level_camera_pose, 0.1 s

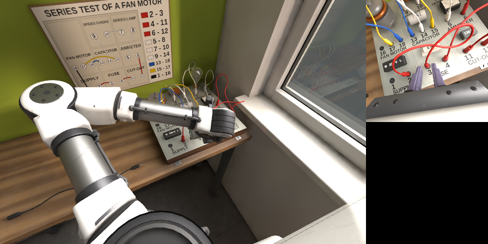R 62 488 396, -14 82 55, 97 0 25, 24. Base. Camera 568, 0 74 68, 100 0 0
R516622349486582555597500525024 B500500500

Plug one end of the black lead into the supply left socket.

R517612344484583553596500529024
